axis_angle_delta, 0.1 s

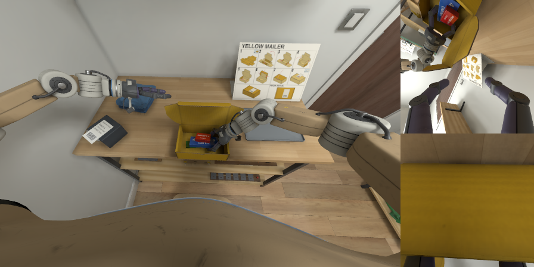R 405 -8 18, 2 55 -83, -100 0 -2, 35, tips 0 -28 146, 0 23 145. L 496 186 234, 35 -86 -38, 75 50 -43, 69, tips 0 43 146, 0 -43 147. Base. Head 5 57. Camera 87 7 601, 53 4 -84, 8 -100 0

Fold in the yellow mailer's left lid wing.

right position: -0.4 -0.1 -0.8; rotation: -0.49 0.85 0.17 1.2; gripper: 3.9; thumb: 0.0 0.1 0.0; index: 0.0 0.5 0.2
left position: 2.9 0.8 -3.9; rotation: 0.45 -0.75 -0.48 20.5; gripper: 6.9; thumb: 0.0 0.0 0.0; index: 0.0 0.1 0.0
base: 0.0 0.0 0.0
